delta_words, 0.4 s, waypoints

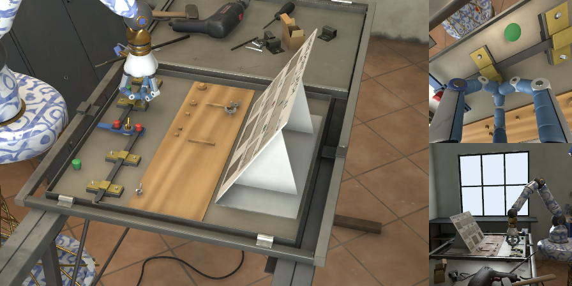R -183 1094 1632, 0 100 -1, 95 0 31, 1, tips 0 -11 129, 7 2 126, -6 2 126. Base. Camera 2024, 1 61 80, 100 -1 0

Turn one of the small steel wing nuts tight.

R right 7 down 4 near 5 cw 54 open 5t500499502i502503505m498503504 B500500500
